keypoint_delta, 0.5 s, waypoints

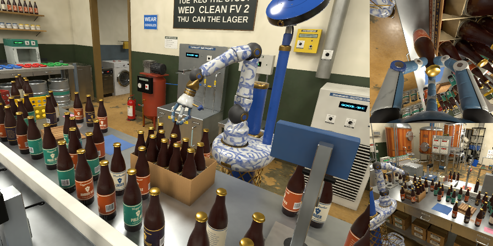R -13 408 1132, -32 94 -14, -85 -35 -39, 21, tips 0 -18 145, 15 5 145, -18 12 146. Base. Camera 632, 2 34 94, 100 -5 0

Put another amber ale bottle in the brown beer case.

R508399494495499499506502497t500524486i465488474m535478472 B500500500
